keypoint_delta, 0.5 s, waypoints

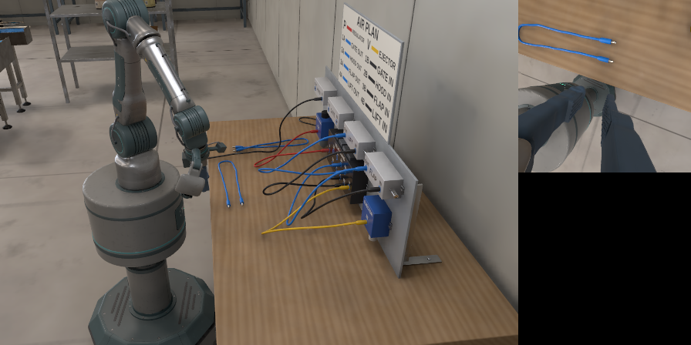R -178 755 1227, 4 97 25, 12 24 -96, 32. Base. Camera 1663, -1 50 87, 100 1 0

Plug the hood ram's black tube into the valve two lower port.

R500500500500500501500500501 B482637501
